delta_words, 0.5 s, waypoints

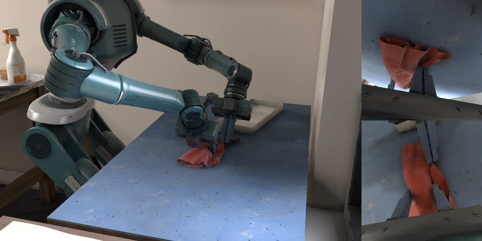R 69 456 1124, 22 77 60, 92 5 -40, 44. L 135 455 1182, -22 81 -54, 93 1 -37, 2. Base. Camera 475, 0 32 95, 100 -1 0

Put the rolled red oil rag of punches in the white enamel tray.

R right 1 tipnear 1 tipright 2 close 1 L right 4 near 3 close 2 B500500500
